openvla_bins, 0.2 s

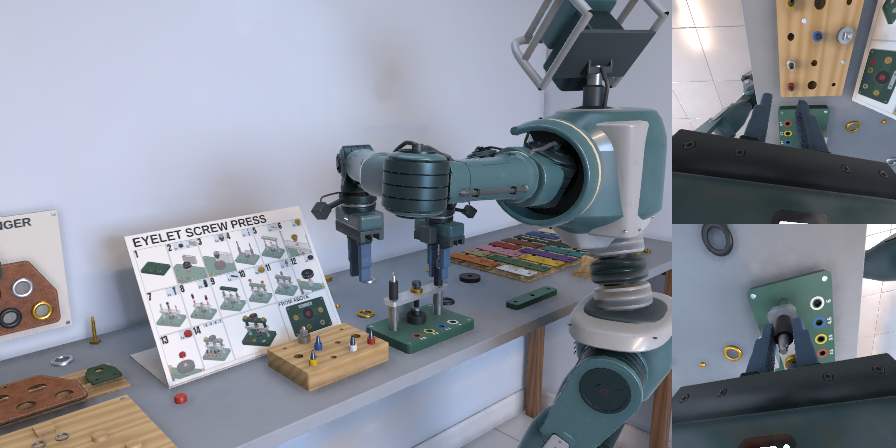R 233 110 1385, 3 97 22, 62 16 -77, 21. L 45 91 1148, 4 97 23, -40 -20 89, 29. Base. Camera 540, -3 -97 -22

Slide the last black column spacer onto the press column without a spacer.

128 128 128 128 128 128 78 128 129 128 128 128 128 109 128 128 128
